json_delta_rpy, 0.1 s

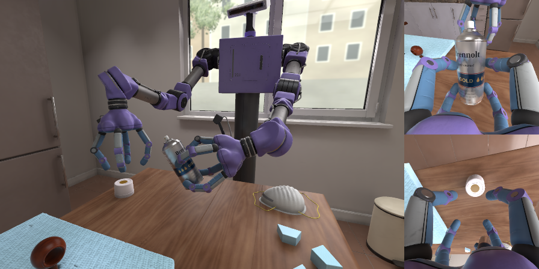R 715 -407 125, 9 10 -99, -46 89 5, 95, tips 0 -57 179, 57 0 179, 0 57 179, -57 0 179. L 726 -185 129, 9 -93 -37, -68 -33 65, 83, tips 0 52 177, 49 -7 177, 5 -50 177, -48 5 177. Camera 1252 -22 348, -96 -21 -20, -21 98 0

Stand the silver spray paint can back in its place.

{"right": {"position": {"x": 6.7, "y": 11.5, "z": 18.6}, "rotation": {"roll": 2.5, "pitch": -1.6, "yaw": -0.5}}, "left": {"grip": 0.34}}
